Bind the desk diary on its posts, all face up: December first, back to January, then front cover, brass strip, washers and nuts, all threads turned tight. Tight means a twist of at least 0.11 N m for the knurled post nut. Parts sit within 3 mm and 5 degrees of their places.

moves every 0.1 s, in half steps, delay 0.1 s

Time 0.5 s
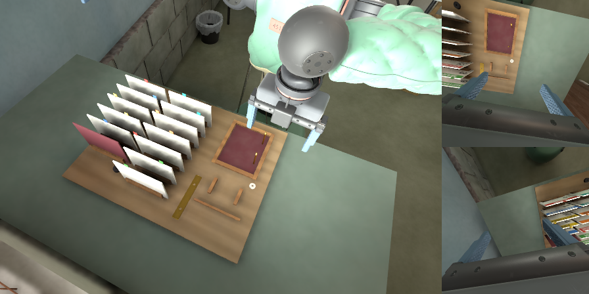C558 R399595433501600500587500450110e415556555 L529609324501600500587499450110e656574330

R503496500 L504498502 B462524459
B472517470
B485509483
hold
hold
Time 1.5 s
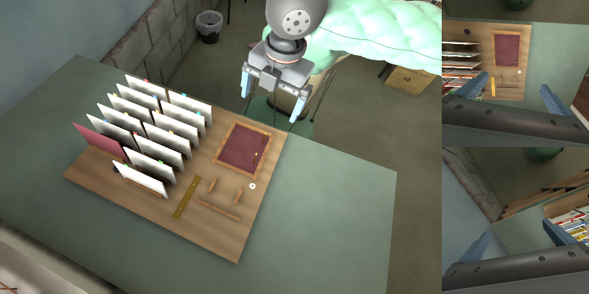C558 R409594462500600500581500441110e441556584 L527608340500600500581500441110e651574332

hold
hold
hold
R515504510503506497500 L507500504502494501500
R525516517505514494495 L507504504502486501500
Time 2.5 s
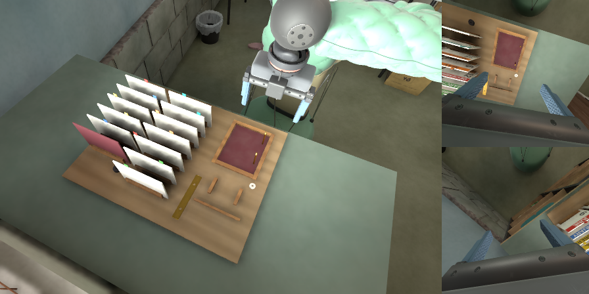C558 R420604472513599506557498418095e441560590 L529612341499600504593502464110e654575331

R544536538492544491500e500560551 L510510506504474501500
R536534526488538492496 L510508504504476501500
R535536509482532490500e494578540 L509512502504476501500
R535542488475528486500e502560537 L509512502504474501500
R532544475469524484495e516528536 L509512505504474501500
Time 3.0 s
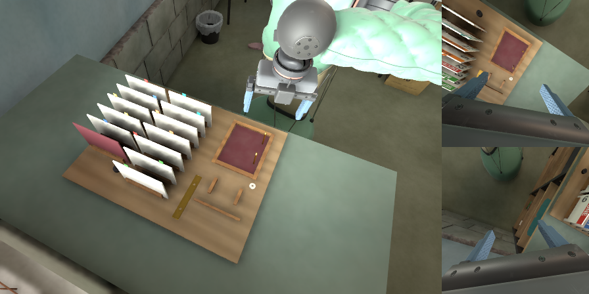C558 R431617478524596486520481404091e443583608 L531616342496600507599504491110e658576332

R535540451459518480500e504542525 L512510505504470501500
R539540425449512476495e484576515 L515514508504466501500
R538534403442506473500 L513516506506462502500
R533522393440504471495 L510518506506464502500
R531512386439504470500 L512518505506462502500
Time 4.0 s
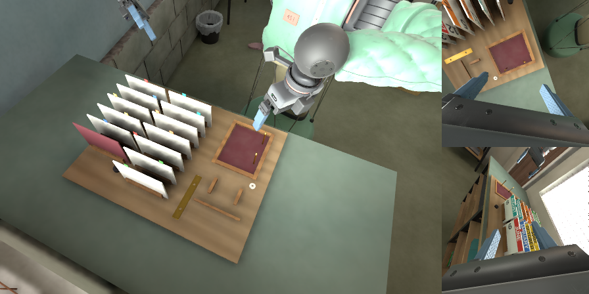C558 R444626431550527418475413457067e431618603 L535625345487599512586505551110e668578332

R507488389477508448500 L513516506507462501500
R513486391491500450495 L513518506504464501500
R519484397507490456500e461616362 L513524506504464501500e513504501
R526484398522482460495e466596348 L515532508506464502500e513508501
R526490401535478472500e470566343 L516542506506466502500e514514499
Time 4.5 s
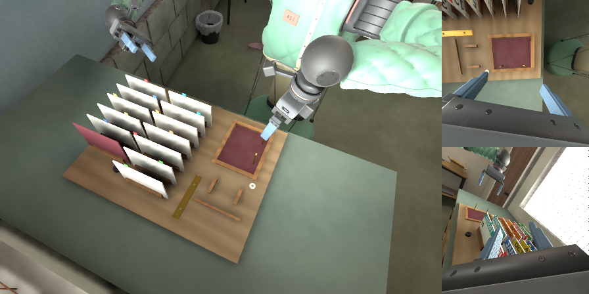C558 R446624402554497416439430463052e419651575 L538632346482598511563502578110e674579333

R522498402544476483495e474542339 L515550508506468502500
R512508404551476494500e481526331 L512546505504474501500
R506518402558478503495e490520318 L510536506502480501500
R500526404560482513500e499508313 L507522504
R494528407557488521496e503478327 L504506501500496500500
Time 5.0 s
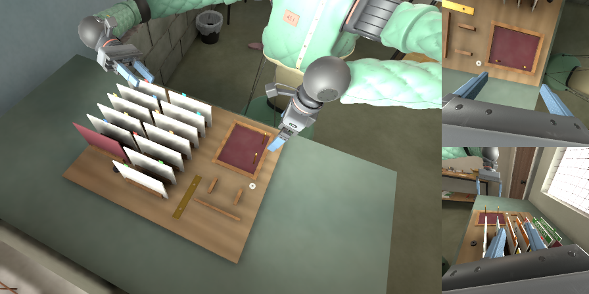C558 R450627375571526435445462426042e413661532 L541643347478597510542500591110e678583333

R493530408557492526500e504442338
R493528408556494530495 L503496503
R496524417550494531500
R498520426544496531495
R500512449531498525500
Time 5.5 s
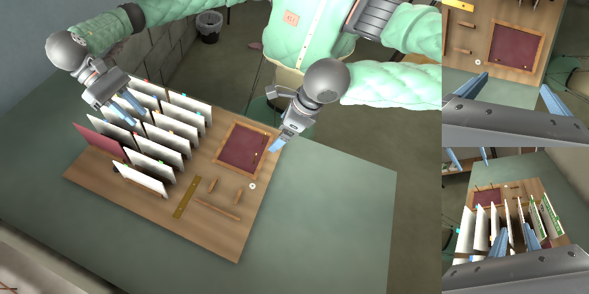C558 R448635350564568464457492410028e415647490 L541644347479597510542500591110e679583334

R502504464521500518500
R500502484512500511500
hold
hold
hold
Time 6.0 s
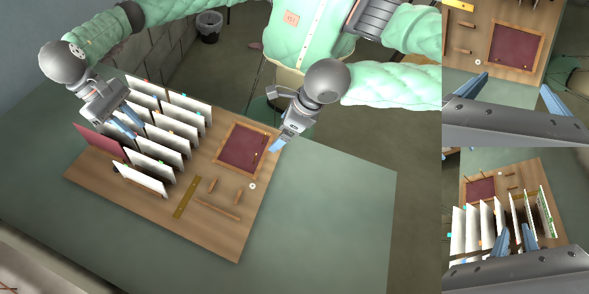C558 R448637343555579475458501409028e419637476 L541644347478597510542500591110e679583334

hold
R500496503 L500496503
R502494504 L502494504
hold
hold
hold
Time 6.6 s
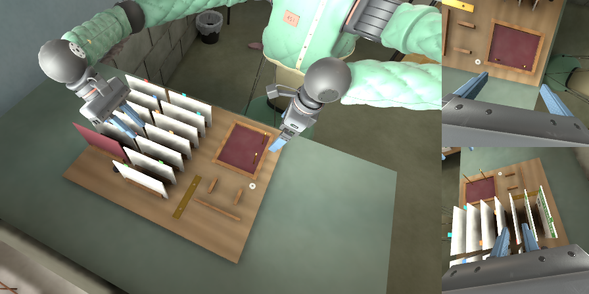C558 R448636344555579475458500409028e419637476 L541644348478597510542500591110e679583334

R499510504
R500524506
R499540507500502500500
R499548507
R499542507
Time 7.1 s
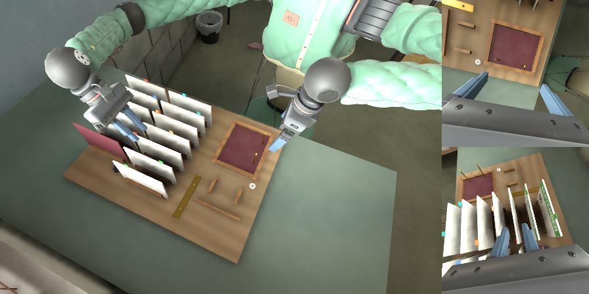C558 R448643344555579475458500409028e418639478 L541644348478597510542500591110e679583334

R500530506
R502514504 L500496503
R500502503499502502500
hold
R500496503500500500472
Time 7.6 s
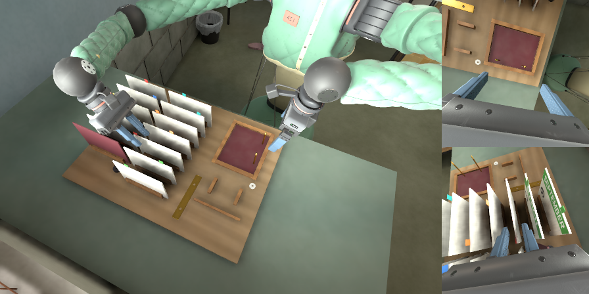C558 R448649345555580474457500410028e418643480 L541644348478597510542500591110e679583334

hold
hold
hold
hold
hold
hold
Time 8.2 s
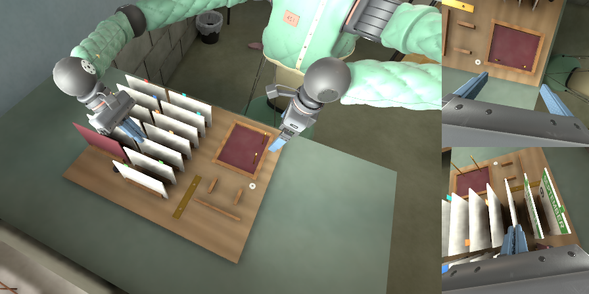C558 R447649345555580474457500410003e418643480 L541644348479597510542500591110e679583334

hold
R500480503
R500458503
R503432503501502496500
R503414503504504493500
R505396504504508490500
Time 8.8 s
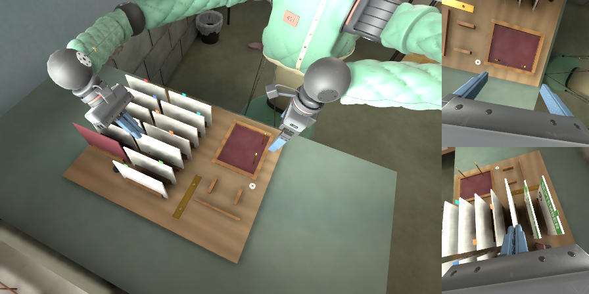C558 R447642345555579474456501410003e418640479 L541644348479597510542500591110e679583334

R509390505503512484500
R518394510506516478500
R525406514507518474500e502480491
R532430521505518470500e498500506
R538454526505518467500
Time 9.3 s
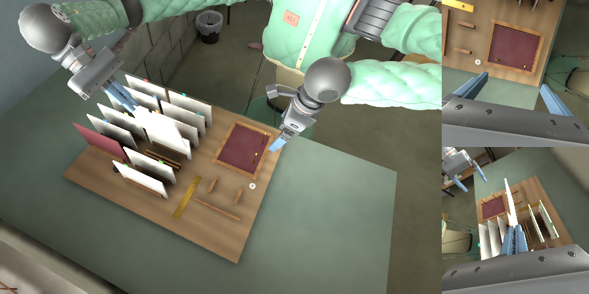C558 R451615346564571470447513416003e418631477 L541644348478597510542500591110e679583334

R544480528506520466500
R546498527506518468500
R547508528505518467500
R549512530506518466500
R547514531506518466500
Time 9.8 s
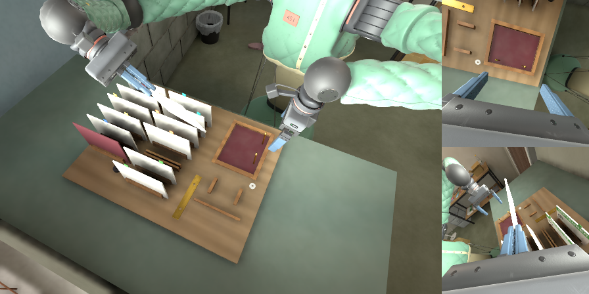C558 R463610353576552461440534428003e415639486 L541644348478597510542500591110e679583334

R547514531505518467500
R546514530505518467500
R546514530506518466500
R546514527505518467500
R546514527505518467500
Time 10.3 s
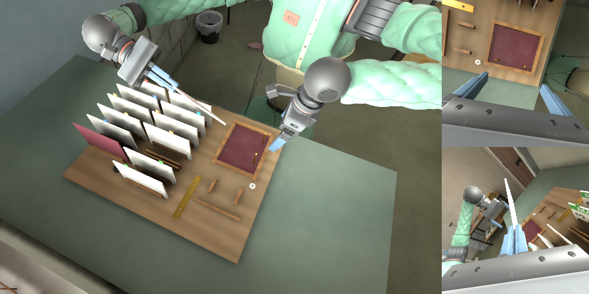C558 R475615360581530450443557441003e414653500 L541643348478597510542500591110e679583334

R546514530505518467500
R544514531506518466500e502536549
R546514530505518467500
R544514528505518467500
R546516527505520467500
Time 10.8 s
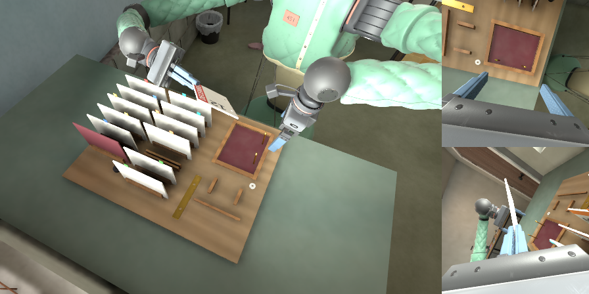C558 R488620368576507436455577454003e414663517 L541643348478597510542500591110e679583333

R544518526506520468500
R545522521509518468500
R546526517512518471500
R538524512510514480500
R526518504508510488500e493468499
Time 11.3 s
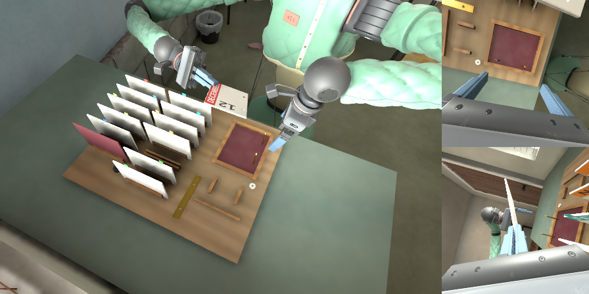C558 R499626373565493424471590467003e413660526 L541643348479597510542500591110e679583333

R523516501508508491500
R523514501508506491500
R523514501508506491500
R524516500508506491500
R521518497509506492500e491414476
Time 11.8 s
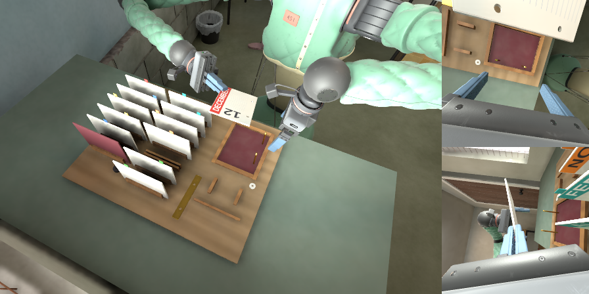C558 R504631374558492419479595475003e409644527 L541644348479597510542500591110e679583333

R522520496511506494500e494424473
R522520496511508494500e498440469
R522522496511508494500e499458467
R526530491514508493500e503464457 Le490506496
R537542485521510492500e507446434
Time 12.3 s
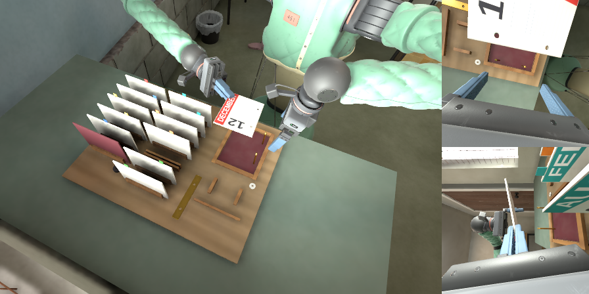C558 R510637372552496415484598485003e408624521 L541644348479597510542500591110e679583333

R541554480525510490500
R534544482522508493500
R521532489514506496500
R510518495
R503512500
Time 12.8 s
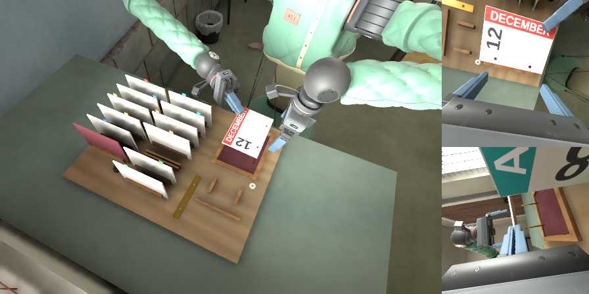C558 R518649368546508411491599504003e410611506 L541644348478597510542500591110e679582333

R500506503500500500500
R500502503
hold
R500498503
hold
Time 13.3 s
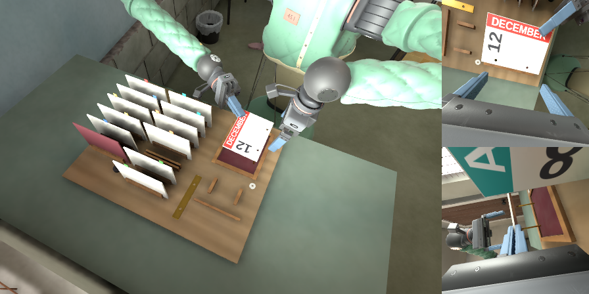C558 R518651367545509411491599505003e410612505 L541644348478597510542500591110e679582333

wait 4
R500498500
R498500499
R498502499
R500504500
R500508500
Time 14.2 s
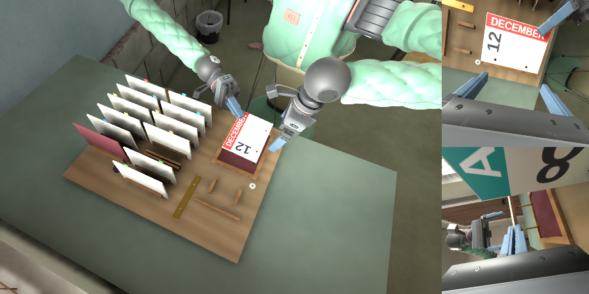C558 R518652367545508411491599505003e410613504 L541644348478597510542500591110e679582333

R500508503
R500508503
R500508503
R502508501
R502510501
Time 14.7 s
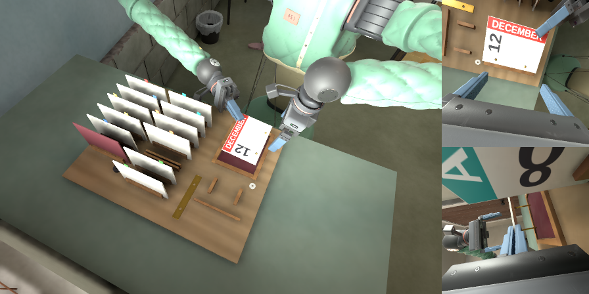C558 R517655367545508411491599505003e410616504 L541644348478597510542500591110e679582333

R500510503500500503500
R500508503502500504500
R502506501503500505500
R502506501503500508500
R502506501503500508500
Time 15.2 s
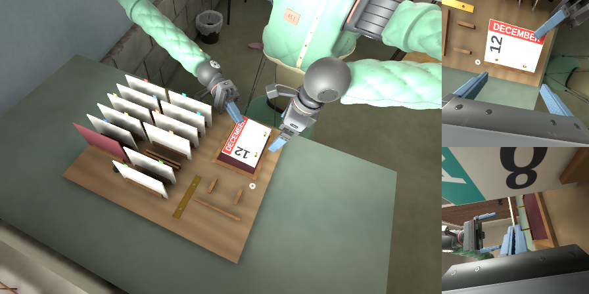C558 R518658367545511411487599506003e410615503 L541644348479597510542500591110e679582333

R503506503503500508500
R503506503503500508500
R502506501503500508500
R502504501503500505500
hold
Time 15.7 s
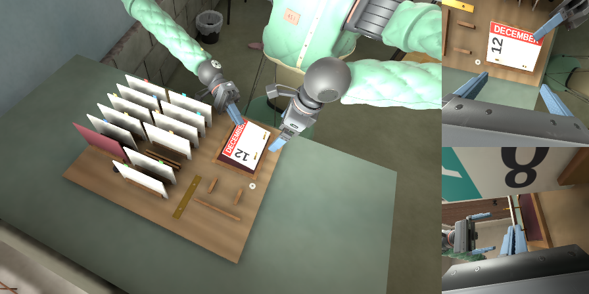C558 R518660367544517412480598509003e412607500 L541644348478597510542500591110e679582333

hold
hold
R500498503500500500540
R500498503500500500540
R502496501500500500540
R502496501498500499522
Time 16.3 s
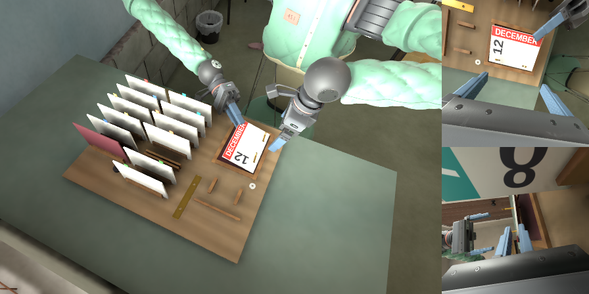C558 R518661367544519412480597510027e412606500 L541644348478597510542500591110e679582333

hold
hold
R495496512
R489494528
R477488547499500502500e491500553
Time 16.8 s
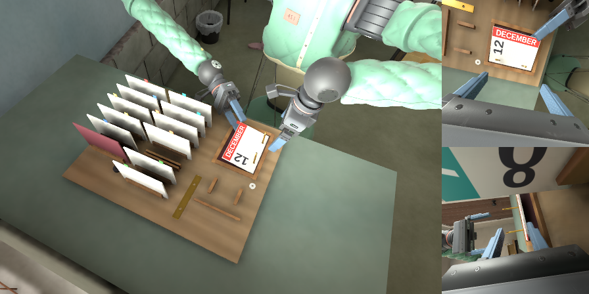C558 R518661367544518412480598510049e412607501 L541644348478597510542500591110e679582333

R468484560
R465466557496492507495
R463442539490482518500
R463424524486476525495
R463418518485474526500
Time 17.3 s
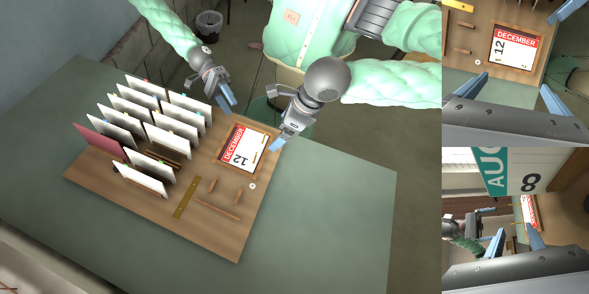C558 R510654379548517414473596505044e409605521 L541643348478597510542500591110e679582333

R466418515485474526496
R466424515485474526500
R465430512485474526497
R465442509486474525500
R466452505487474526497
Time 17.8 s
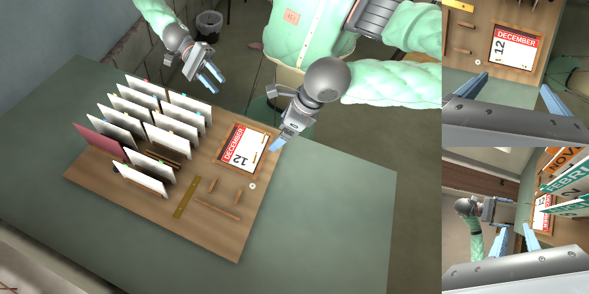C558 R500634383563520425452586483032e409611537 L541643348479597510542500591110e679582333

R465460501487474526500
R466468497486474528500
R468480494489476528500
R467490489491476529500
R466498484491474529500
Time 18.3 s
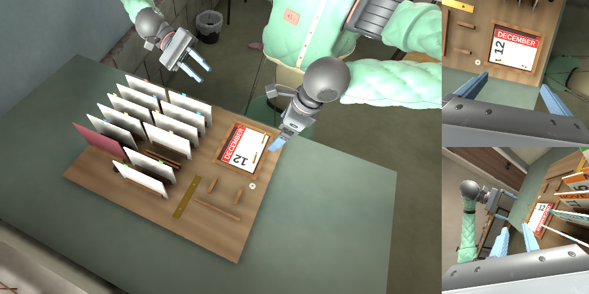C558 R490625383573530438439569461029e408617536 L541644348479597510542500591110e679582333

R466506481491474529500
R465510480492476530500
R465512482492476530500 L502498501
R463512481491476532500
R465512480492476530500
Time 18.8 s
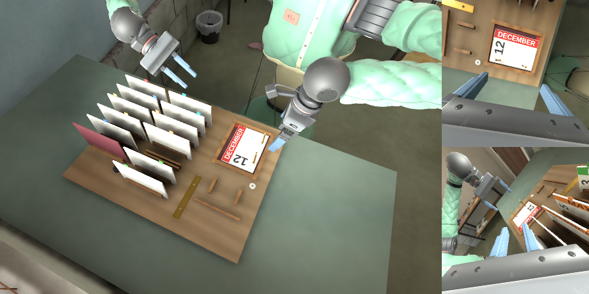C558 R480627378575546452434547441029e408616526 L541644348479597510542500591110e679582333

R462510480491476532500e504486447
R462510480491476532500
R461510481492476530500
R462512480492476530500
R460512478491476532500
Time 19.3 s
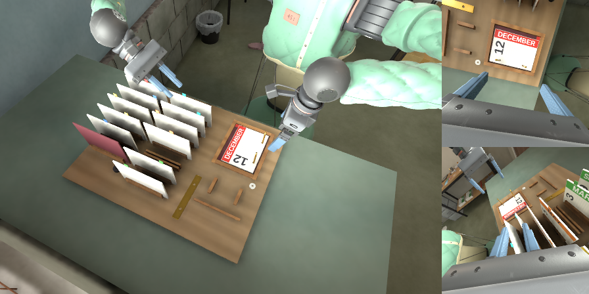C558 R468631372569564466441522422029e409613513 L541644348479597510542500591110e679582333

R462510480492476530500
R462510483493476529500
R469508484494480524500
R477506487494486519500
R487502494495492512500e504492480
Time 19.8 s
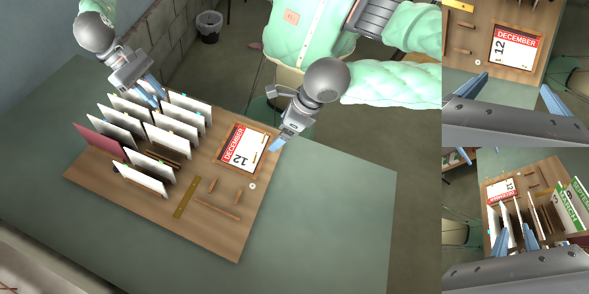C558 R458634367557578474455503411029e410610505 L541644348479597510542500591110e679582333

Re503496484
R500496503
hold
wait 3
R503496500
hold
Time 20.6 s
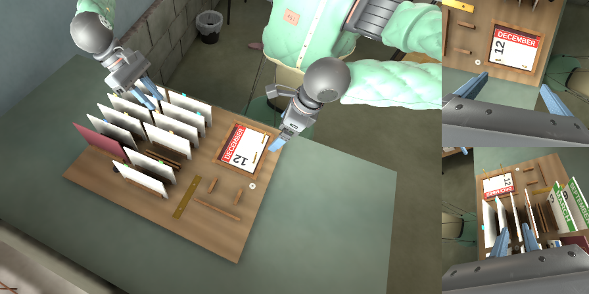C558 R457635366555579474457500410029e411609505 L541644348479597510542500591110e679582333

hold
hold
R500512503
R500528503
R502544501
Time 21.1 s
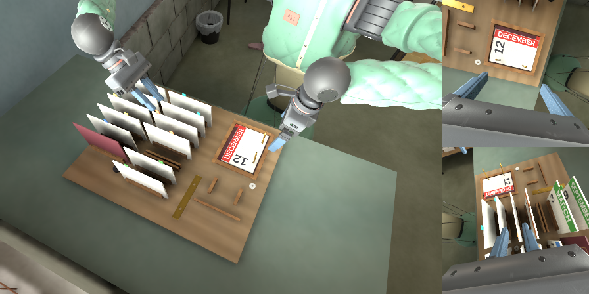C558 R457637366555579474457500410029e411609505 L541644348478597510542500591110e679582333

R502552501
R502548501
R502536501
R503518503
hold
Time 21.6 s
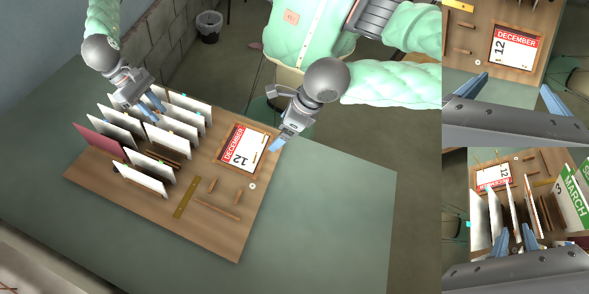C558 R457649366555579474457500410029e410615505 L541644348479597510542500591110e679582333

R502496501
R502496501499498502471
hold
R502496501500500500500
hold
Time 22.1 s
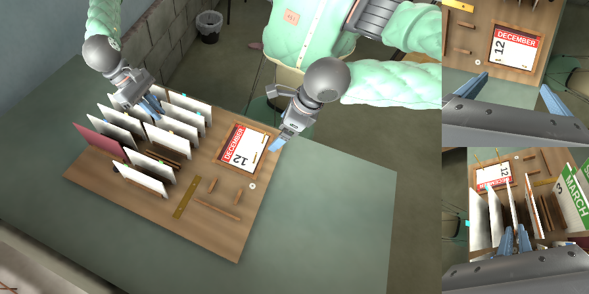C558 R457649366555579474458499409004e410615505 L541644348479597510542500591110e679582333

hold
hold
R500478503e503488484
R500456503e503482487
R503428503503502497500e505478483
R504414501504506493500e505478486
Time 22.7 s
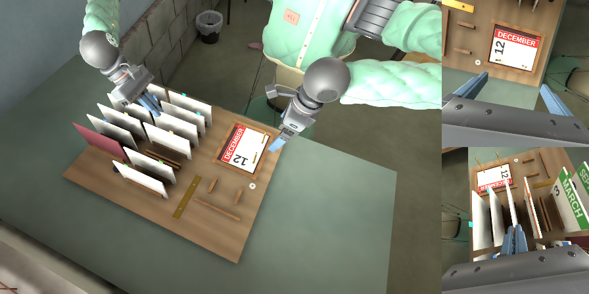C558 R457644366555579474457499410003e410612505 L541644348479597510542500591110e679582333

R504392501505510488500e506470484
R509388502506512484500e506472487
R517392505506516478500e505476491
R524406506508522473500
R530434511509524471500
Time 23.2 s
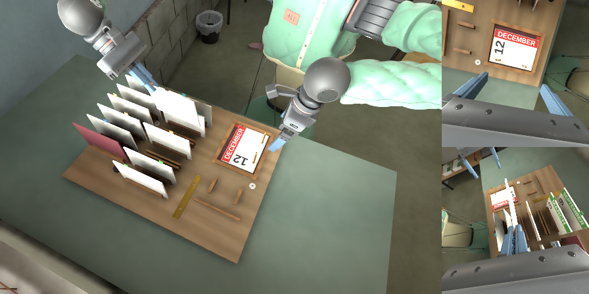C558 R459619366561574472449509415003e411604505 L541644348479597510542500591110e679582333

R535460512511524470500
R538486512509524471500
R542502510511524470500
R540514512509524471500
R540516512509524471500
